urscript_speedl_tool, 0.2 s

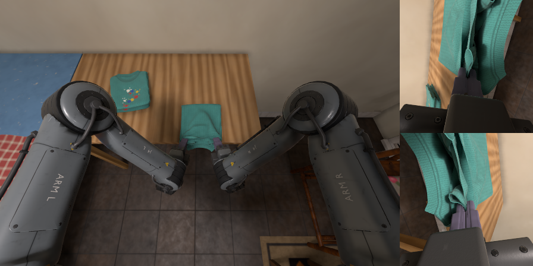R 74 650 251, -19 42 89, 0 -90 43, 4. L -69 653 246, 21 43 88, 0 90 -44, 4. Base. Head 0 66. Camera 687, 0 91 41, 100 0 0

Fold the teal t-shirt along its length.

speedl(in_tool([0.001, -0.006, -0.006, 0.06, 0.02, 0.01]), a=5) # right
rq_move(255) # right
speedl(in_tool([0.002, -0.006, -0.005, -0.04, 0.02, 0.00]), a=5) # left
rq_move(255) # left
set_base([0.000, 0.000, 0.00])
set_head([0.00, 0.00])
